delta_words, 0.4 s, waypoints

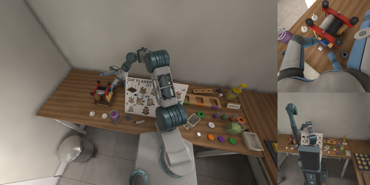R -196 612 494, -58 74 -33, 15 50 85, 47, tips 0 -33 157, 124 0 139, 0 33 157, -124 0 139. Base. Head 10 55. Camera 767, 0 82 57, 100 0 0

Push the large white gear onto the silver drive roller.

R right 4 up 7 away 3 tipaway 0 open 5t500497500i500500500m500503500r500500500 B500500500
